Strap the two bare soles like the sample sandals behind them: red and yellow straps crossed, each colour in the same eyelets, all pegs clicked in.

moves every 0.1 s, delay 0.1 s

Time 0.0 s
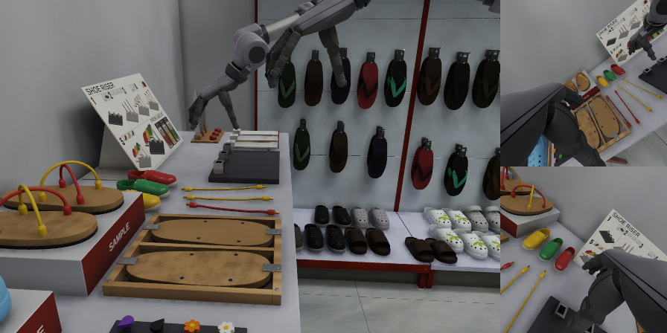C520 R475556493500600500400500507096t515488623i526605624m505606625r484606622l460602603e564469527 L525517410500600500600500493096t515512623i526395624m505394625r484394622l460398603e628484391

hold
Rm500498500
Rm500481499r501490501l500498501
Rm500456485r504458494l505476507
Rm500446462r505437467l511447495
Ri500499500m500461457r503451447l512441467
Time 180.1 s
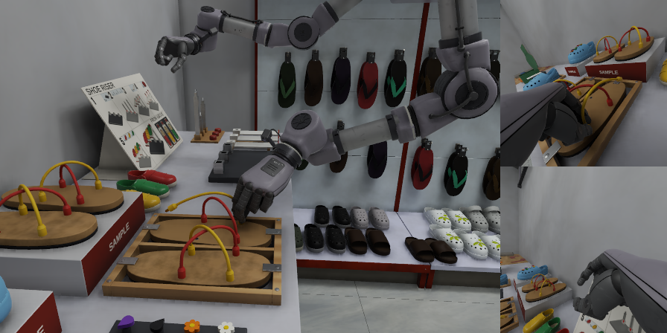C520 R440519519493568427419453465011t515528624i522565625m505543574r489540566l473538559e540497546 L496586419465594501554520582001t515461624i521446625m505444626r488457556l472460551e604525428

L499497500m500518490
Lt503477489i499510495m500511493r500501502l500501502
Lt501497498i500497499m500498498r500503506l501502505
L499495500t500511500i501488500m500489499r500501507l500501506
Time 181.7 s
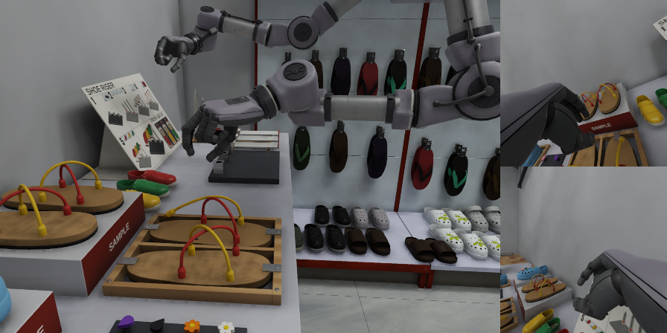C520 R440519519493568427419453465011t515528624i522565625m505543574r489540566l473538559e540497546 L475549415452588494584548525027t515474624i522432625m505432625r489460566l473462559e600523409

L470468500487522504500
L470469500487522504500
L469470500488521504500
L467473500488522504500
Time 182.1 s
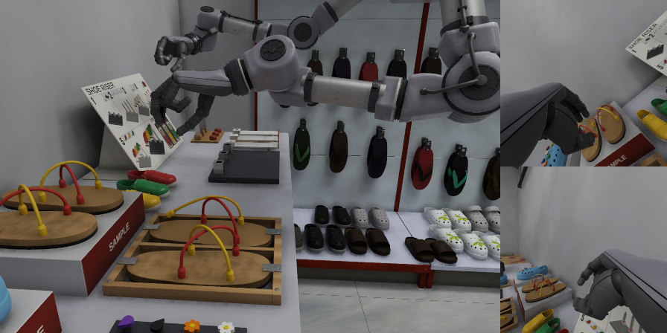C520 R440519519493567427419453465011t515528624i522565625m505543574r489540566l473538559e540497546 L462536415445583494583554487027t515474624i522432625m505432625r489460566l473462559e588520395

L467487500487522504500
L472503500487522504500
L488523500488521504500
L503539499487521503500
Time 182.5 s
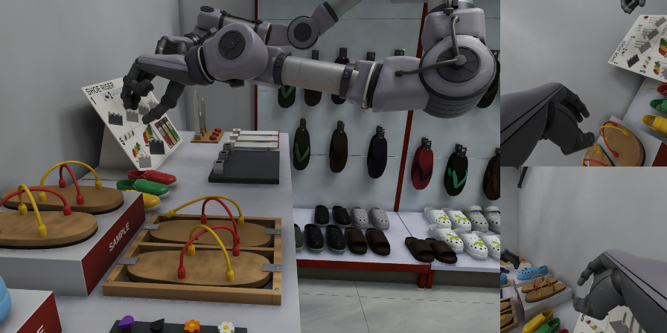C520 R440519519493568427419453465011t515528624i522565625m505543574r489540566l473538559e540497546 L449532415438579498569553451027t515474624i522432625m505432625r489460566l473462559e574514385

L514547499487522502500
L517546500488523502500
L517542499488523503500
L515538499488522505500
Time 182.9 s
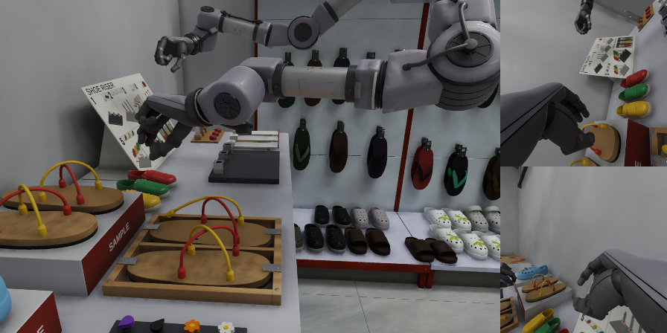C520 R440519519493568427419453465011t515528624i522565625m505543574r489540566l473538559e540497546 L454551415435576504546543422027t515474624i522432625m505432625r489460566l473462559e574510379

L516538499489521505500
L517539499489522504500
L515532500489520503500
L511521501491516502500
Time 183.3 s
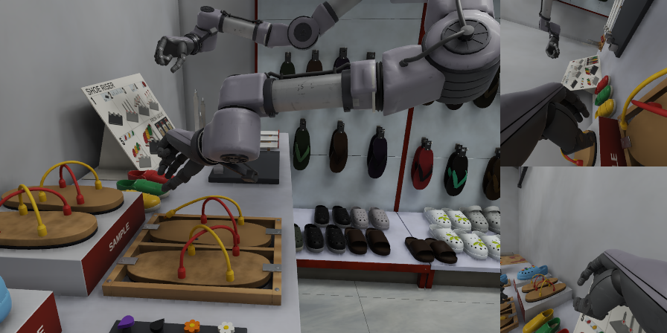C520 R440519519493568427419453465011t515528624i522565625m505543574r489540566l473538559e540497546 L460567415431572511516530406027t515474624i522432625m505432625r489460566l473462559e570507376

L507512501495510501500
L502504500
hold
hold
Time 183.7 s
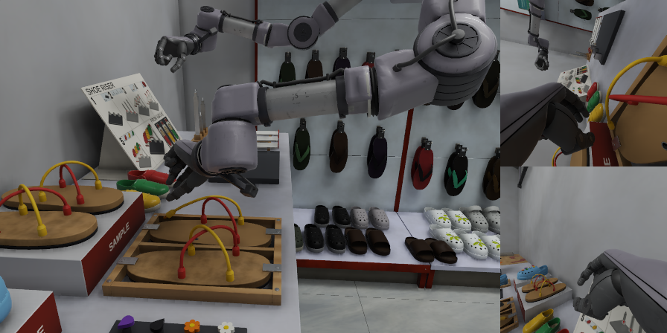C520 R440519519493568427419453465011t515528624i522565625m505543574r489540566l473538559e540497546 L462571415432571515504524403027t515474624i522432625m505432625r489460566l473462559e568508377

hold
hold
L501501500
L501503500
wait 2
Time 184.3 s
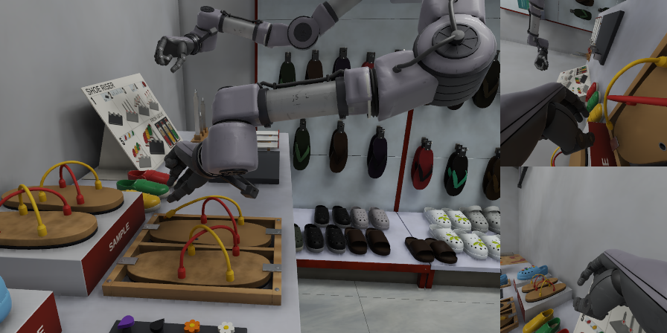C520 R440519519493568427419453465011t515528624i522565625m505543574r489540566l473538559e540497546 L463572415432572515504524403027t515474624i522432625m505432625r489460566l473462559e568508378

L500500500
hold
L500501500
L499506500501501499500
L497513501502502497500
L496517502503503496500
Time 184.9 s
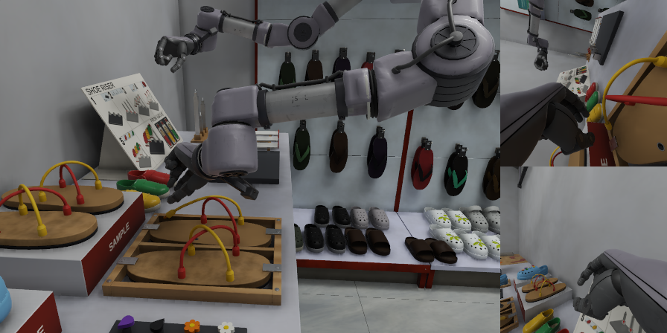C520 R440519519493568427419453465011t515528624i522565625m505543574r489540566l473538559e540497546 L463573415432572516504525403027t515474624i522432625m505432625r489460566l473462559e567509378

L496519503503503496500
L497519503503503496500
L498517504502502497500i500501500m500501500
L499513503501501498500t500496500i500504500m500504500
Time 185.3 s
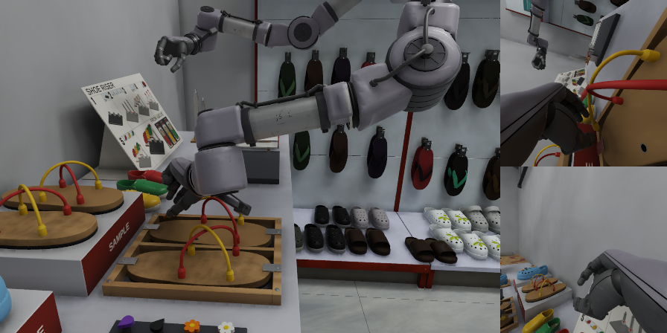C520 R440519519493568427419453465011t515528624i522565625m505543574r489540566l473538559e540497546 L461581417437575522501529404027t515474624i522432625m505432625r489460566l473462559e560512385

L500509502t500493500i500504500m500508500
Li500505500m500504500
Li500505500m500505500
Lt500497500i500505500
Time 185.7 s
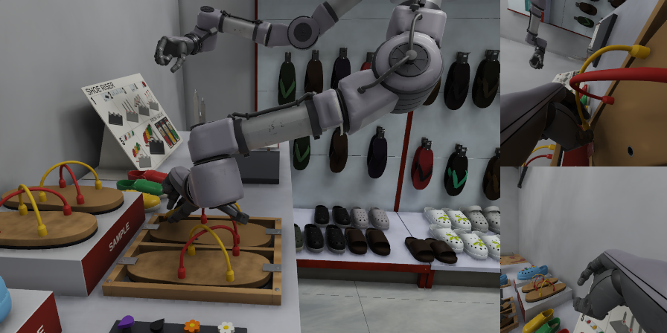C520 R440519519493568427419453465011t515528624i522565625m505543574r489540566l473538559e540497546 L461585418439576523501530405016t515468624i522437625m505438625r489460566l473462559e557513388

Lt500499500i500501500m500501500
Lt501494499i500503499m500502499r500500499l500500499
Lt500501500i500501500m500501500r500501500l500501500
Lt500498500i500504500m500504500r500501500l500500501
